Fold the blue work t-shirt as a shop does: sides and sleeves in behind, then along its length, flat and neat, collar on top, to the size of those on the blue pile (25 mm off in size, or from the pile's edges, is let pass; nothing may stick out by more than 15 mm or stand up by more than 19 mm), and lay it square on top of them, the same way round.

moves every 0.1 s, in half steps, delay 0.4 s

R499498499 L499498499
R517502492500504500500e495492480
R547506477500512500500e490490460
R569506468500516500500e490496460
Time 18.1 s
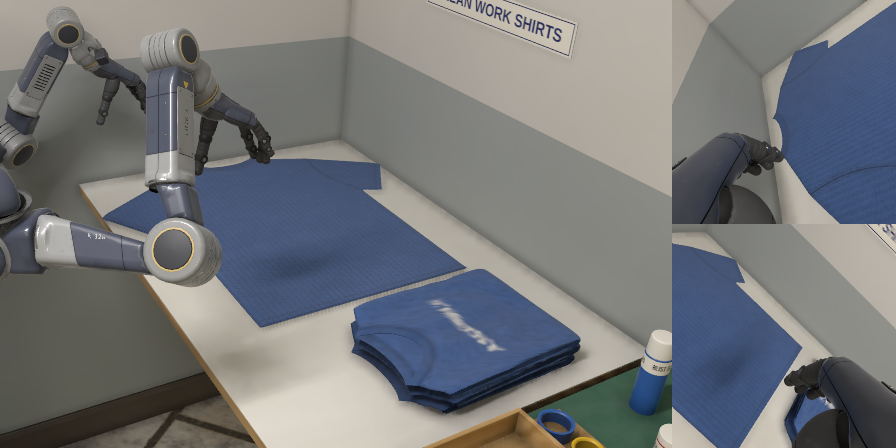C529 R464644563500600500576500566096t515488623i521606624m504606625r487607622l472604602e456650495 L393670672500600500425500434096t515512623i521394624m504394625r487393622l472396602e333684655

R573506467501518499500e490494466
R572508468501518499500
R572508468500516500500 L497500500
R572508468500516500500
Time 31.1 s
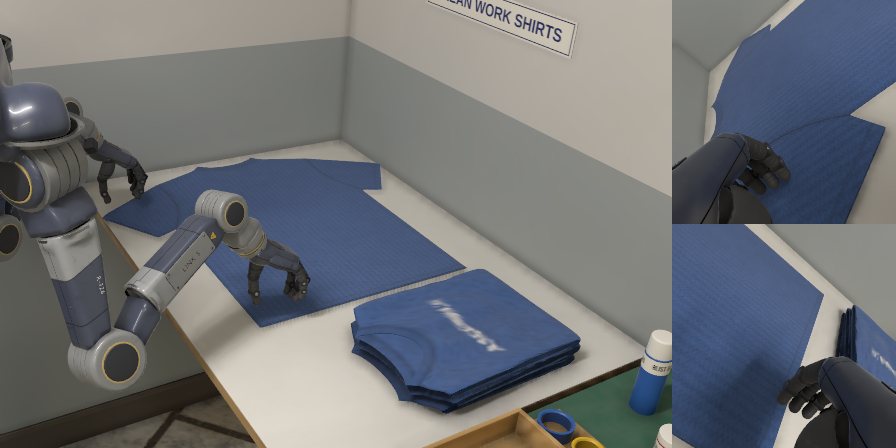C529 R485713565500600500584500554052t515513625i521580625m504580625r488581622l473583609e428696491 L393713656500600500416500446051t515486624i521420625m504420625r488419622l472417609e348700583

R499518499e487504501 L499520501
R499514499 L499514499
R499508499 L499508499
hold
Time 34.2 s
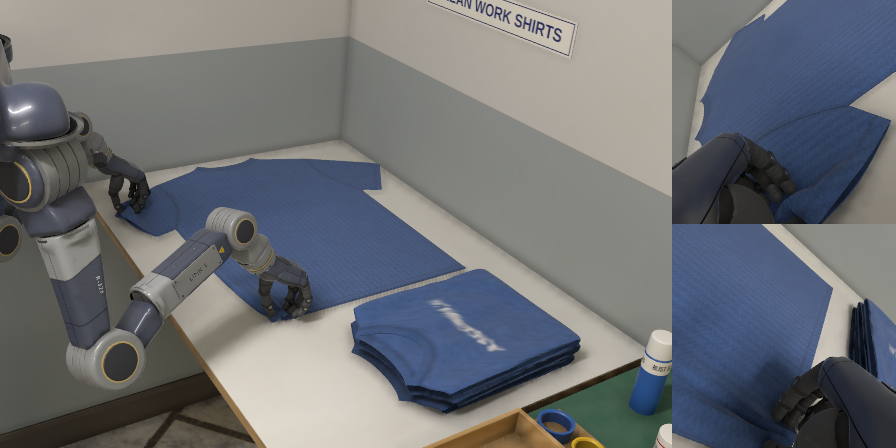C529 R489721567499600500584501554018t516529625i521561626m504563625r488562622l472564609e427696491 L396721658499600499416499446019t515471624i521438626m504436625r488438622l472436609e349700581

Rt500507499m500496500r500494500l500495500 Lt500495500i500507499m500506500r500505500l500506500
Rt500507499i500494499m500495500r500494500l500495500 Lt500495500i500507499m500505500r500505500l500506500
R499504499t500503500m500495500r500494500l500495500 L499502499t500494500m500505500r500506500l500506500
Rt500502499i500499499m500495500r500495500l500495500 Lt500493500i500506499m500505500r500505500
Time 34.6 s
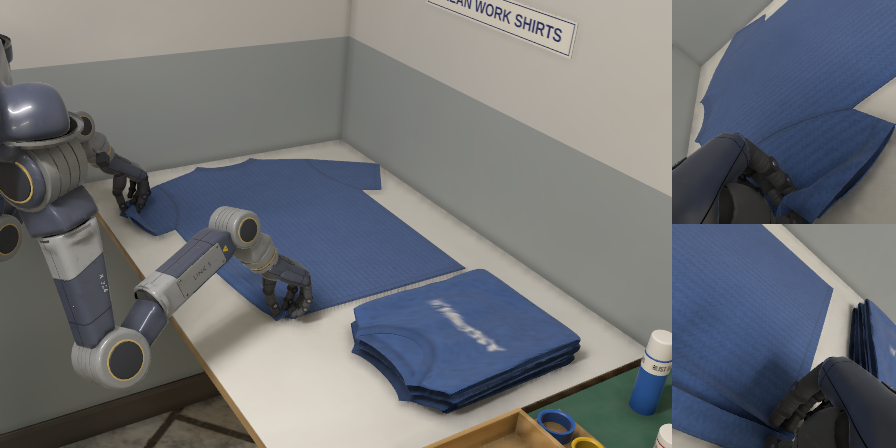C529 R490721568499600499584501554007t515533625i521554626m504557625r488556622l472558609e429695491 L397721659499600499416499446008t515466625i521445626m504442626r488444622l472443609e348700583

Rm500494500 Lm500506499
Rt500511497i499496499m500498499 Lt500494498i499503499m500502499
Rt502526491i498487495m500495497 Lt502479492i498511496m500505497
Rt504539482i498480491m501492494 Lt504465484i497518492m501508496
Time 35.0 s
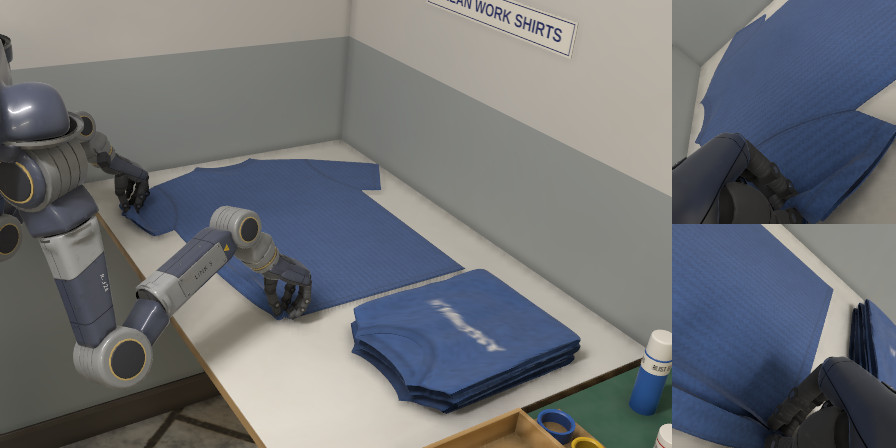C529 R490721568499600499584501554003t515534626i521550626m504552626r488549622l472552609e430695491 L398721659499600499416499446000t515463626i521448626m504447626r488451622l472450610e348700583

Rt506542478i498478489m501490494 Lt506456476i497524488m501511494
Rt506541478
hold
Rt505541478i497478489
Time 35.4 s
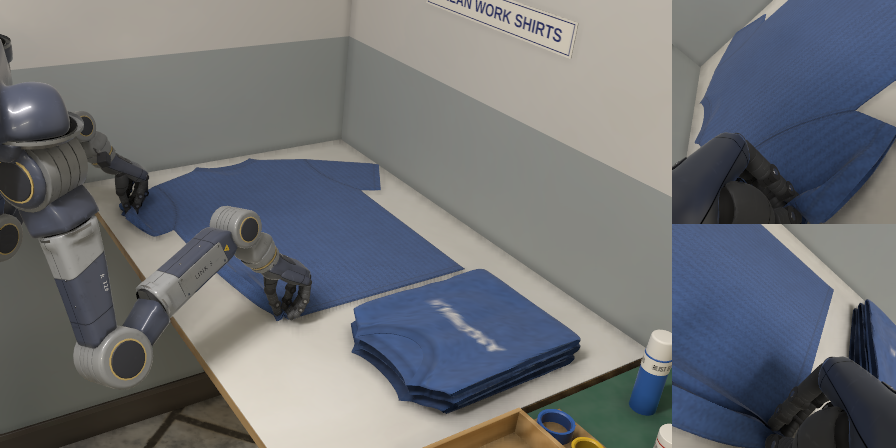C529 R490721568499600499584501554001t515535625i520550625m504551626r488547622l472549609e430695491 L398721659499600499416498446000t514462626i521449626m504450625r488453622l472451610e348700583

hold
hold
Rm500488494
hold
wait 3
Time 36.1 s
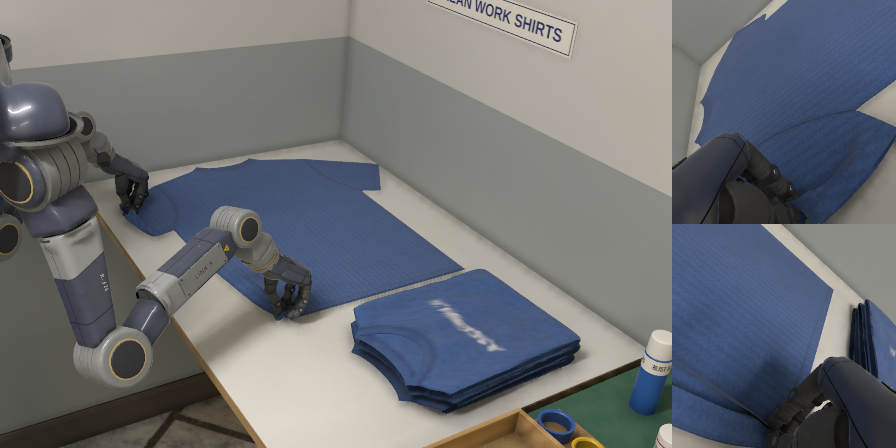C529 R490721568499600499584501554000t515536625i522550626m505552626r488547622l472549609e430695491 L397721659499600499416498446000t514460625i522450626m505450625r488453622l472451610e348700583

R497500500 L500494500
R497498500 L500484500
R499494499i497477489 L500476500501502499500
R500490497 L500470500
R499486499501500499500t506538479i496476488 L503466500501500499500
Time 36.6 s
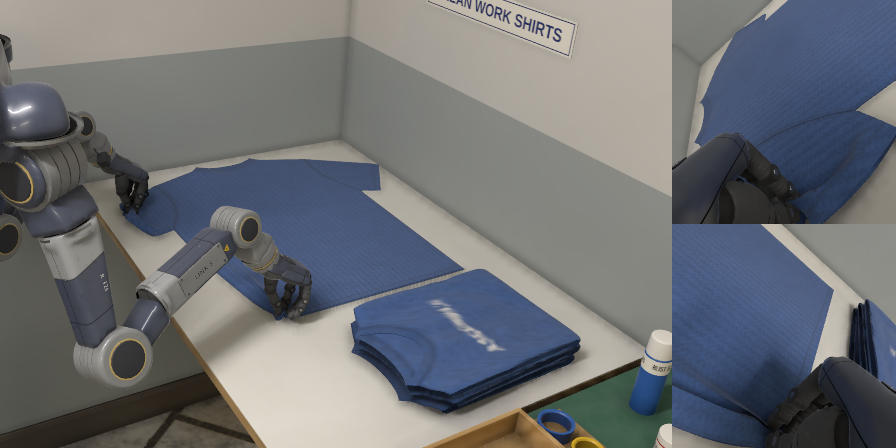C529 R490721568499600499584501554000t515536625i522550626m502551625r488547622l472549609e430695491 L397721659499600499416498446000t514460625i522450626m505450625r488453622l472451610e348700583

R500486500 L504464502501500499500
R500486500501500499500 L506464503
R500486500 L508466506
R501486501 L510468507
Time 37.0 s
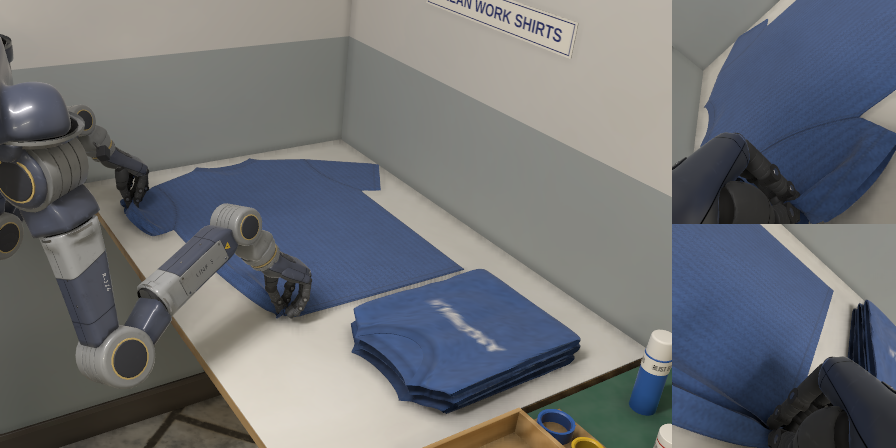C529 R490720568499600499584502554000t514539624i521551626m502550625r488547622l472549609e431695491 L398717659499600499416499446000t514460625i522450626m505450625r488453622l472451610e347700586

R503486503 L511468509
R504488502 L514470509
R504488502 L515472508
R504490502 L513478507
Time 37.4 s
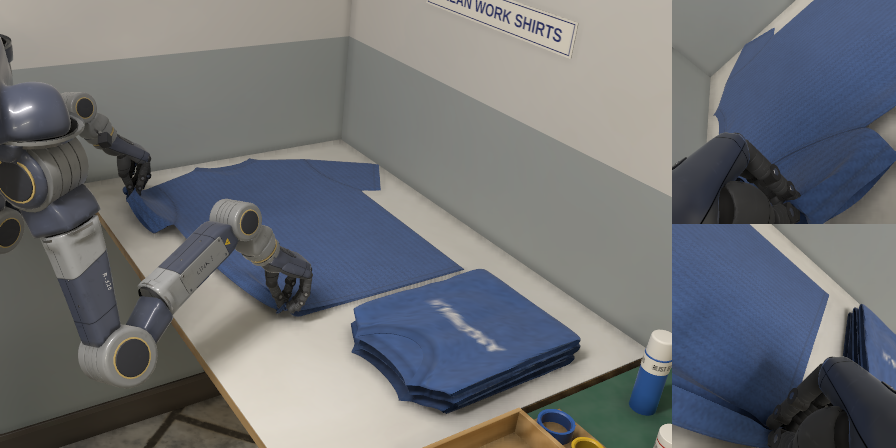C529 R491717568499600500584500554000t514539624i522551626m502550625r488547622l472549609e432694491 L400709660500600500416500446000t514460625i522450626m505450625r488453622l472451610e345701594

R503494500 L511482506
R500496500 L506490503
L500496500
R499498499
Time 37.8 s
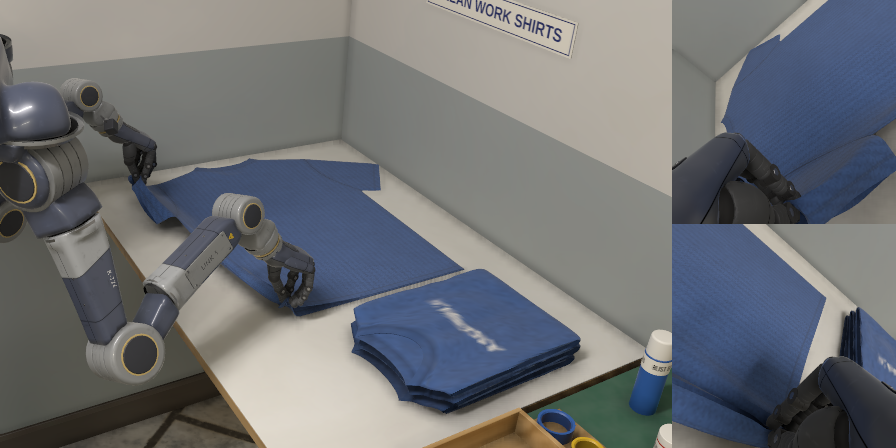C529 R492714569499600500584500554000t514539624i522551626m502550625r488547622l472549609e435693492 L403703662500600500416500446000t514460625i522450626m505450625r488453622l472451610e343700604

hold
hold
hold
R500492500 L501486501
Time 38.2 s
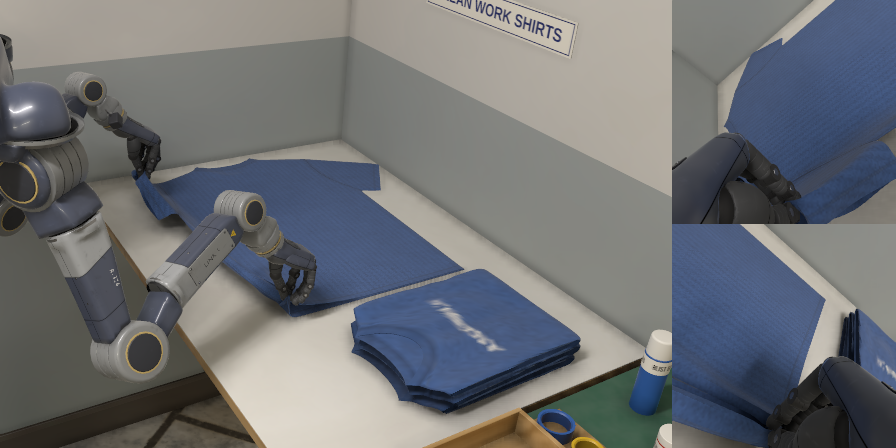C529 R492714570499600500584501554000t514539624i522551626m502550625r488547622l472549609e436693492 L404700663500600500416500446000t514460625i522450626m505450625r488453622l472451610e343699608

R500484500 L506474503
R501484501499500501500 L511472506
R504490502497500503500 L514476509
R506494503497500503500 L517478512e499486545
R506494503 L518476510
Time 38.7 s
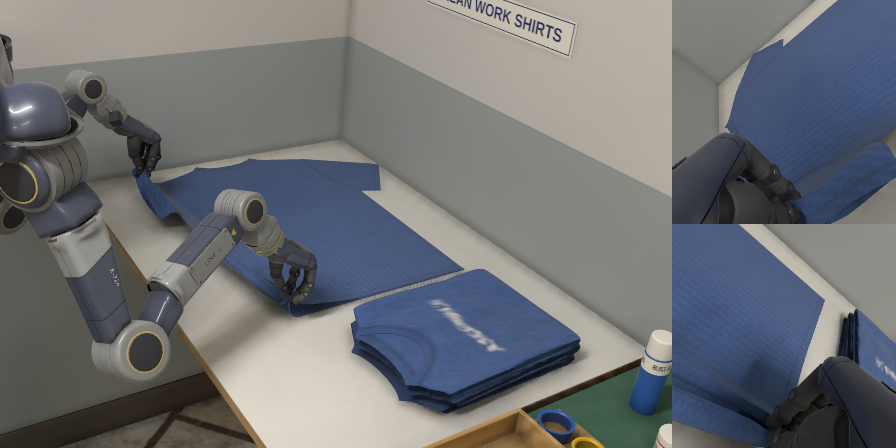C529 R492712570499600500584500554000t514539624i522551626m502550625r488547622l472549609e436692492 L405699664500600500416500446000t514459625i522450626m505450625r488453622l472451610e343699610

R504492502498500504500 L519476512
R504492502 L522478512
R506494503497500503500 L525478515
R508494503497500503500 L526478516
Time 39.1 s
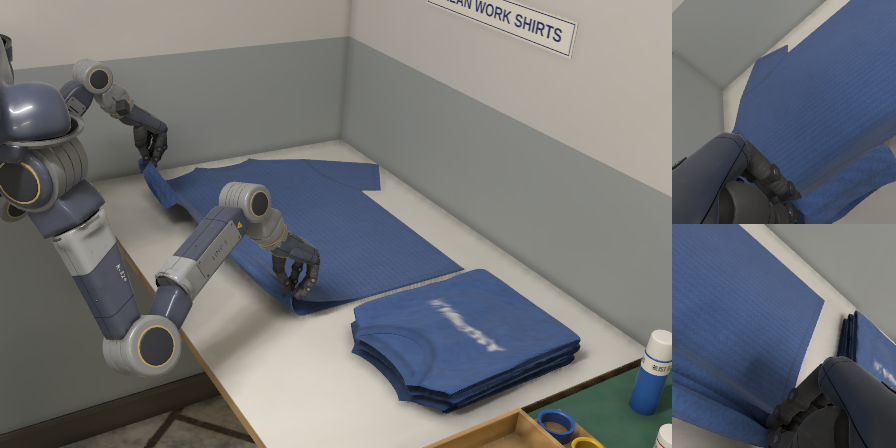C529 R493711571498600498584503554000t514539624i522551626m502550625r488547622l472549609e440691493 L408694666500600500416500446000t514459625i522450626m505449625r488453622l472451610e343697619

R507494504498500504500 L528478518
R507494504498500504500e523486504 L529480516
R507494504e523484504 L531482518
R508494503497500503500 L532484519
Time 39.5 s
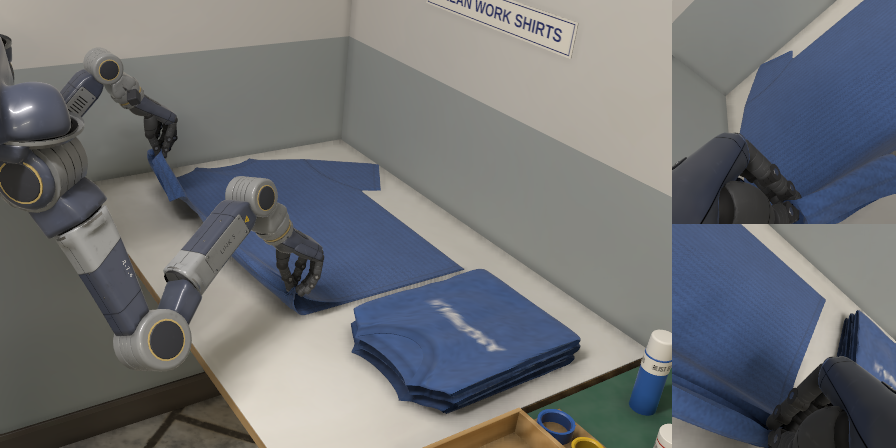C529 R495709571495600496584506554000t514539624i522551626m502550625r488547622l472549609e444689494 L414689669500600500416500446000t514459625i522450626m505449625r488453622l472451610e345693628

R508494503498500504500 L533486521
R508496506498500504500 L535488522
R510496505497500503500 L538490522
R510496505497500503500 L538492522
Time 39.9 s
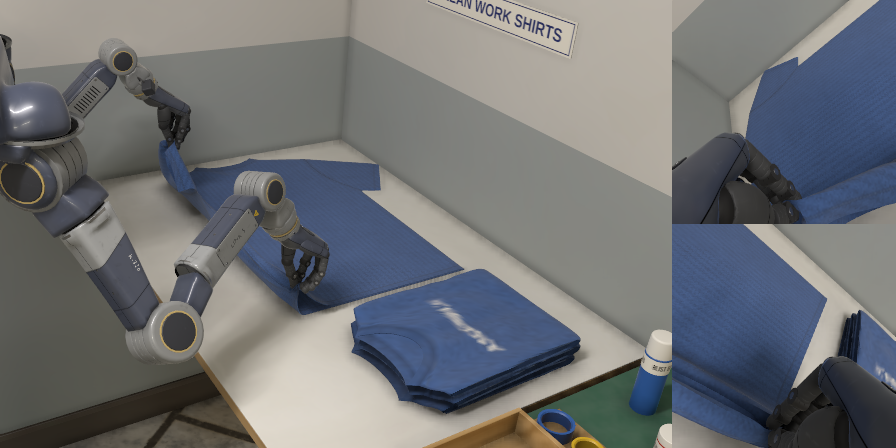C529 R497708572492600495584509554000t514539624i522551626m502550625r488547622l472549609e449686494 L421685674500600500416499446000t514459625i522450626m505449625r488453622l472451610e348688636

R510498505498500504500 L538496522
R508498506498500504500 L538498522
R508498506498500504500 L538500522e518478519
R510500505498500504500 L538502522
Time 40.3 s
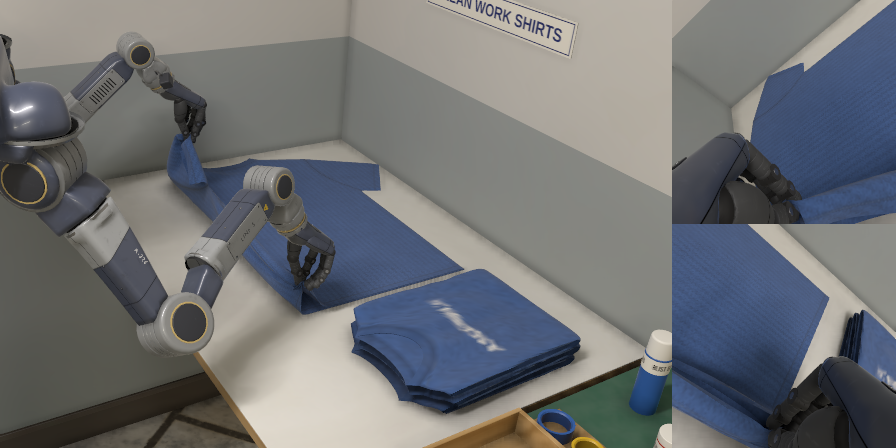C529 R499707574489599493584513553000t514539624i522551626m502550625r488547622l472549609e452683496 L429683679500600500416499446000t514459625i522450626m505449625r488453622l472451610e353683642

R510500505497500503500 L538506522
R510502505496500504500 L536510524
R510502505497500506500 L538512522
R508502506498500504500 L536514521
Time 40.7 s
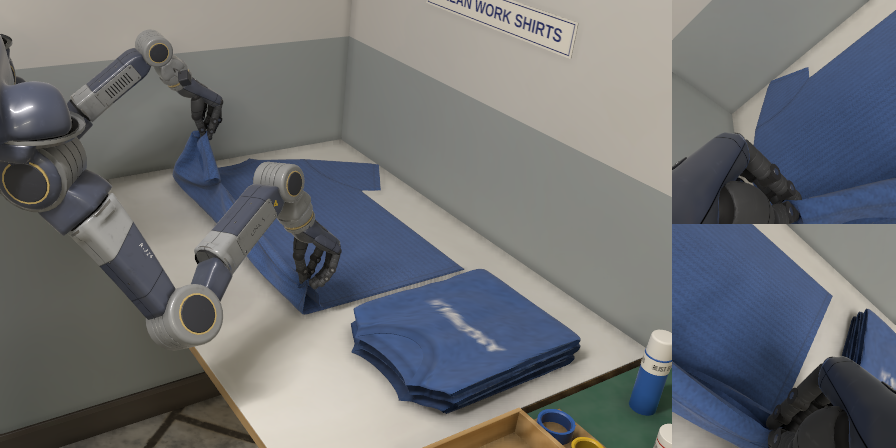C529 R501707575486599492583516553000t514539624i522551626m502550625r488547622l472549609e455681499 L437683685500600500416499446000t514459625i522450626m505449625r488453622l472451610e358679647

R507502504497500503500m502490495 L533516521
R508502503497500503500 L533518521
R508504503498500504500t506538479 L532520519
R508506503498500504500 L529522516
